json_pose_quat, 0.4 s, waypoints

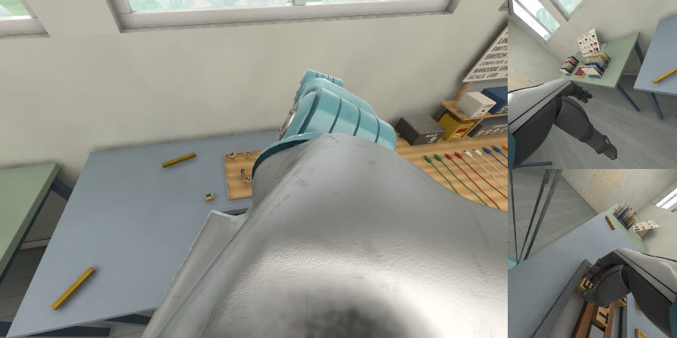R 172 -264 36, 0 0 -100, 86 50 0, 18, tips 15 30 124, 24 63 125, 7 62 126. L 407 310 380, 0 0 -100, -100 0 0, 96, tips 15 12 123, 21 -106 124, 4 -106 125. Base. Head -70 51. Camera 48 -72 686, 22 -60 -77, -94 -34 0
{"right": {"position": [0.172, -0.264, 0.036], "rotation": [0.000, 0.498, 0.867, 0.002], "gripper": 0.018, "thumb": [0.015, 0.030, 0.124], "index": [0.024, 0.063, 0.125], "middle": [0.007, 0.062, 0.126]}, "left": {"position": [0.407, 0.310, 0.380], "rotation": [0.000, -0.707, 0.707, 0.000], "gripper": 0.096, "thumb": [0.015, 0.012, 0.123], "index": [0.021, -0.106, 0.124], "middle": [0.004, -0.106, 0.125]}, "base": [0.000, 0.000, 0.000], "head": [-1.219, 0.883]}

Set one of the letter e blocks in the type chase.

{"right": {"position": [0.172, -0.265, 0.035], "rotation": [-0.001, 0.499, 0.867, 0.000], "gripper": 0.023, "thumb": [0.015, 0.027, 0.124], "index": [0.024, 0.067, 0.125], "middle": [0.007, 0.065, 0.126]}, "left": {"position": [0.408, 0.309, 0.380]}, "base": [0.001, 0.000, 0.000], "head": [-1.216, 0.883]}
